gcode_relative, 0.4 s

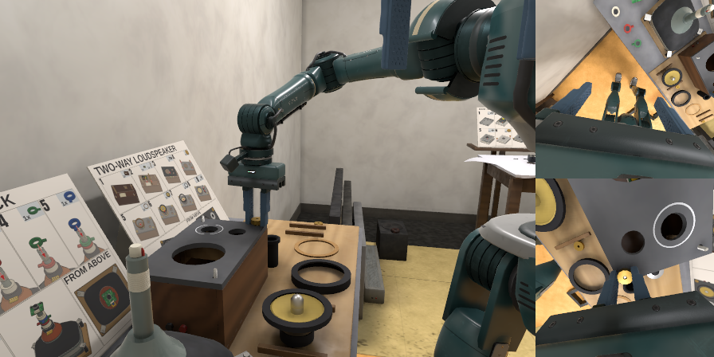R 366 -390 150, 1 0 -100, 71 -70 1, 23. L 401 114 444, 0 0 -100, 0 -100 0, 110. Base. Camera 630 328 417, -36 -90 -23, -93 38 -1

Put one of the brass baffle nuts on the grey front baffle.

T1 G91 G1 X-0.7 Y0.7 Z0.0 A0.0 B0.0 C0.0 S38.6
